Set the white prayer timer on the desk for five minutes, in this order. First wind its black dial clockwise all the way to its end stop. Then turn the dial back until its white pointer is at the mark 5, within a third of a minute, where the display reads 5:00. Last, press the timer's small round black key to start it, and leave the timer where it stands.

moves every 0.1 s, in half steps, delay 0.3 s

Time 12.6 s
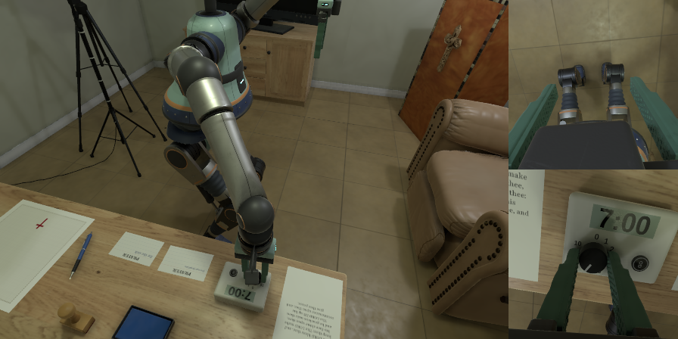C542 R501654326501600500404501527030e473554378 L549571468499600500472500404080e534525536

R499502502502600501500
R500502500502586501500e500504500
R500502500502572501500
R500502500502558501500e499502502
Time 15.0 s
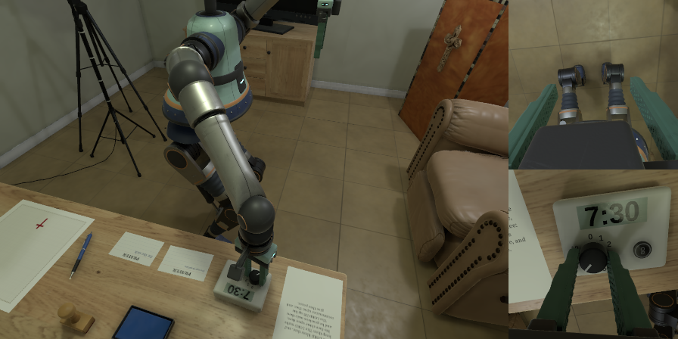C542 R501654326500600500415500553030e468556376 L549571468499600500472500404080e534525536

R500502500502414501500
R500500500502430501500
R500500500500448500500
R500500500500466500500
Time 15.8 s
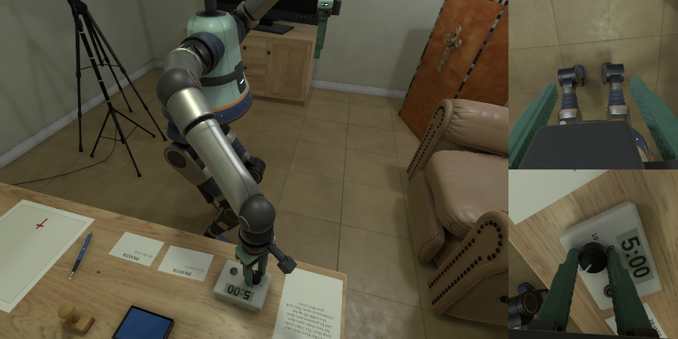C542 R501654326500600500425500434030e462559375 L549571468499600500472500404080e534525536

R500500500500500500512
hold
hold
hold
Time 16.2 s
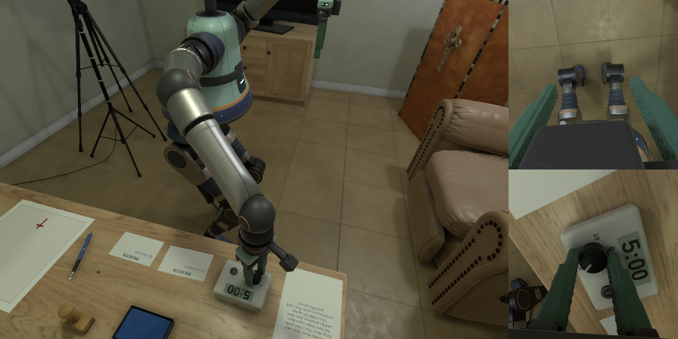C542 R501654326500600500428500430030e462559375 L549571468499600500472500404080e534525536

R500498500
R500486500
R500474500
R495472502
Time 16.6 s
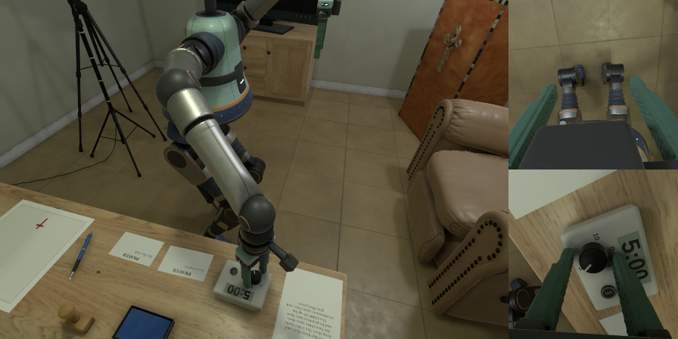C542 R501654326500600500428500430042e462559375 L549571468499600500472500404080e534525536

R485478504500500500482
R469488511
R457498514500500500463
R456508516
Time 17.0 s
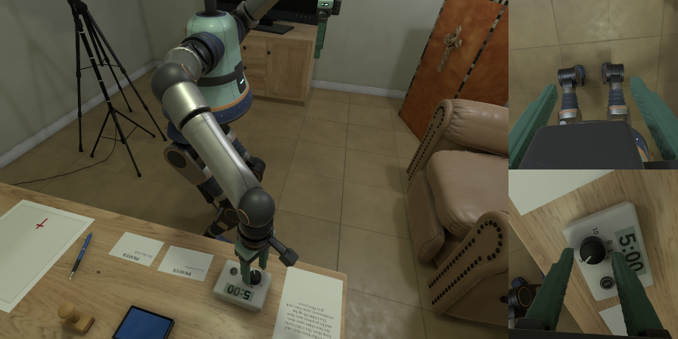C542 R500649326500600500428500430041e460556375 L549571468499600500472500404080e534525536

R458514517
R470518513
R481520509
R490514502
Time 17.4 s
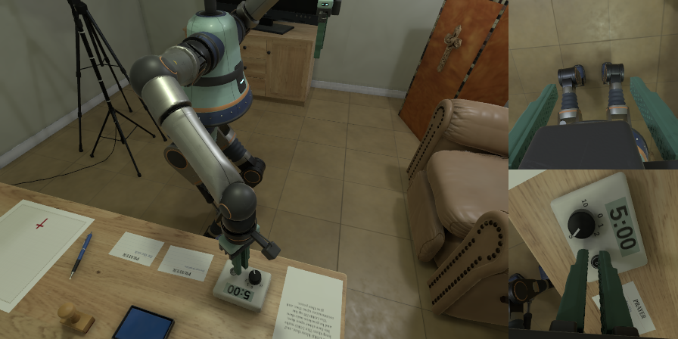C542 R492650329500600500429500430006e451553375 L549571468499600500472500404080e534525536

R496508500
R500504500
hold
hold
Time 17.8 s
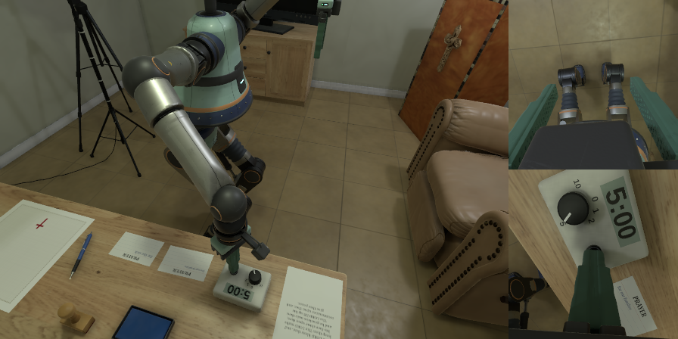C542 R488653331500600500429500430000e448553375 L549571468499600500472500404080e534525536

hold
R500502500
R499506497
R499508497
R500508500
R500508500
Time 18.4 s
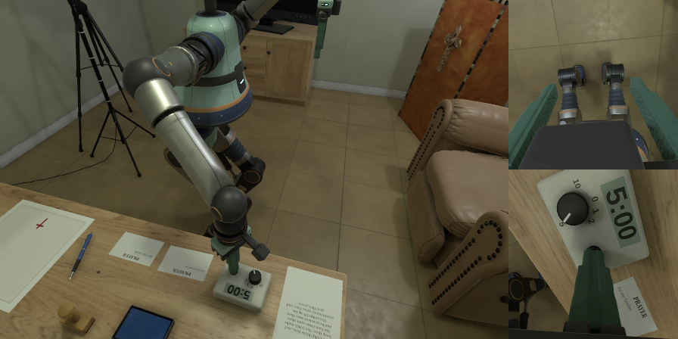C542 R488654331500600500428500430000e448554375 L549571468499600500472500404080e534525536

R500506500
R500504500
R500504500
hold
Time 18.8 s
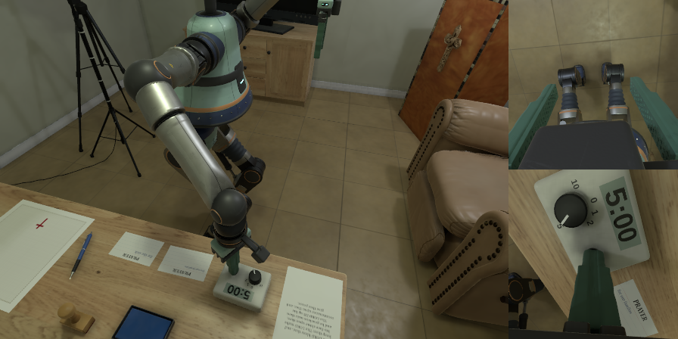C542 R488655331500600500429500430000e448555374 L549571468499600500472500404080e534525536

hold
R500488500
R500466500501500498540
R498442504
R496424509500500500540
R495418517499500502540
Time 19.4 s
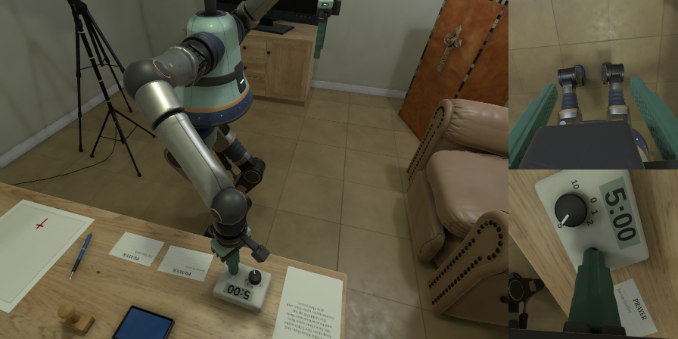C542 R488654331500600500428500430000e448554375 L549571468499600500472500404080e534525536

R491418526501500503540
R488428532502502501540
R489442530500502500540
R491460525500500500535
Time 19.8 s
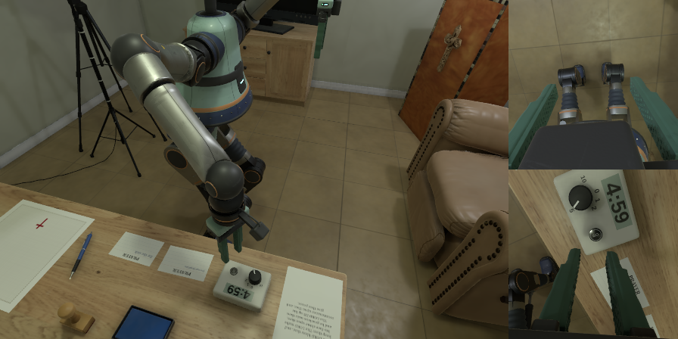C542 R487637333500600499429500430032e444545378 L549571468499600500472500404080e534525536

R492476518
R496490509
hold
hold
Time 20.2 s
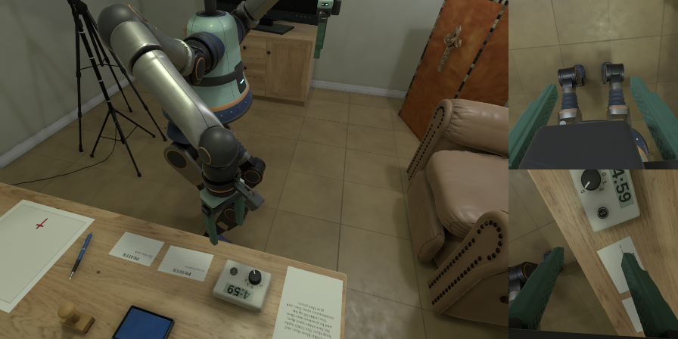C542 R485626339501600499428500430068e440534384 L549571468499600500472500404080e534525536

hold
hold
hold
hold
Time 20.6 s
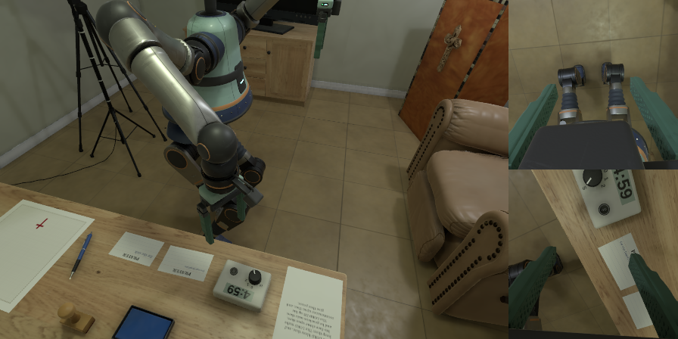C542 R484625340500600500428500431080e439533385 L549571468499600500472500404080e534525536

hold
hold
hold
hold
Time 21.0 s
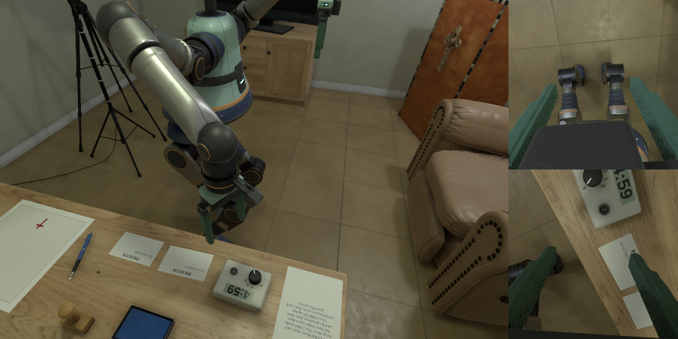C542 R484625340500600500428500430080e439533385 L549571468499600500472500404080e534525536

hold
hold
hold
hold
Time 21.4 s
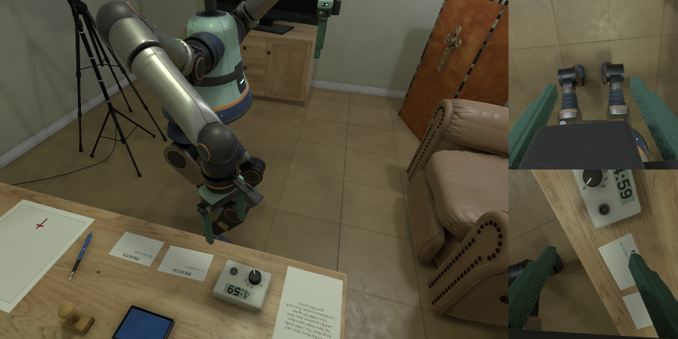C542 R484625340500600500428500430080e439533385 L549571468499600500472500404080e534525536

hold
hold
hold
hold
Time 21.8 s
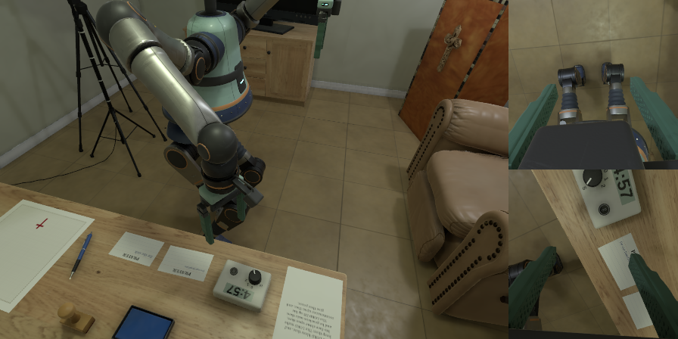C542 R484625340500600500428500430080e439533385 L549571468499600500472500404080e534525536

hold
hold
hold
hold
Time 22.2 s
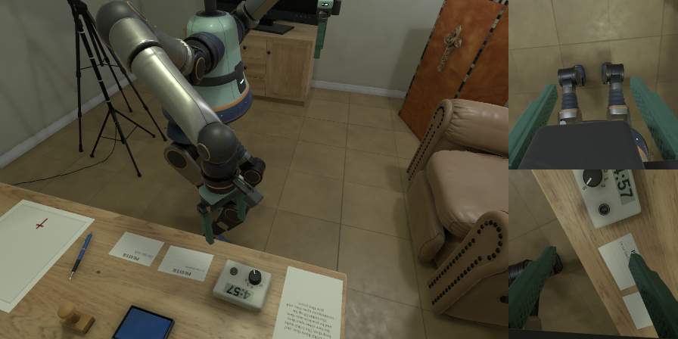C542 R484625340500600500428500430080e439533385 L549571468499600500472500404080e534525536

done
